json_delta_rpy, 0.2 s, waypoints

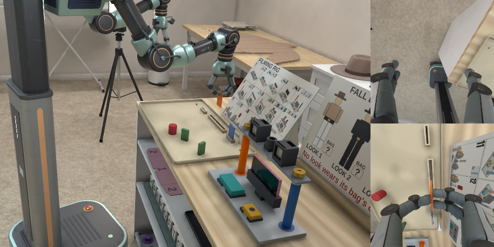R 538 -311 131, 0 0 -100, 95 -31 0, 0, tips 0 -9 128, 12 7 130, -12 7 130. L 567 183 218, 0 0 -100, 0 -100 0, 126, tips 0 75 145, 12 -74 147, -12 -74 147. Base. Camera -475 -1344 643, 58 71 -41, 79 -60 8

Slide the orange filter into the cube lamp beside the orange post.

{"right": {"position": {"x": -15.1, "y": -56.8, "z": 21.5}, "rotation": {"roll": 0.0, "pitch": 0.3, "yaw": 0.0}, "thumb": {"thumb_x": 0.0, "thumb_y": 9.3, "thumb_z": -6.4}, "index": {"index_x": 0.0, "index_y": -8.1, "index_z": -5.1}, "middle": {"middle_x": 0.0, "middle_y": -8.0, "middle_z": -4.3}}, "left": {"position": {"x": 0.0, "y": 0.3, "z": 0.0}}}
